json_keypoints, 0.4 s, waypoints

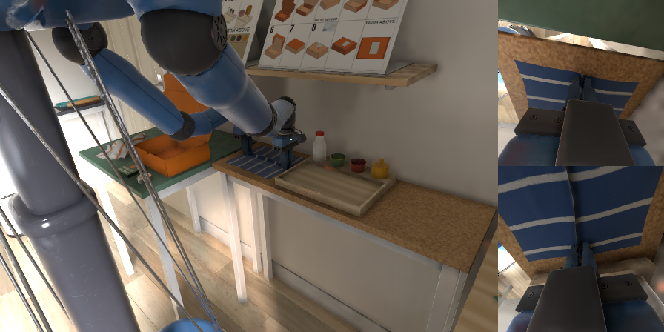R 620 60 13, 0 0 -100, 100 -1 0, 10. L 623 276 13, 0 0 -100, 100 -1 0, 9. Base. Camera -181 -608 526, 61 66 -44, 71 -70 -8
{"right": {"points": [620.0, 60.3, 133.4, 605.3, 60.6, 13.4, 635.3, 60.2, 13.5]}, "left": {"points": [622.8, 275.5, 133.2, 638.0, 275.9, 13.3, 608.6, 276.2, 13.2]}, "base": [0.0, 0.0, 0.000]}

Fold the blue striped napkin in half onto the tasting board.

{"right": {"points": [607.0, 59.9, 157.7, 608.5, 60.6, 37.1, 632.2, 60.2, 39.8]}, "left": {"points": [609.8, 276.4, 157.5, 635.5, 275.9, 39.6, 611.1, 276.2, 36.9]}, "base": [-0.7, -0.9, 0.000]}
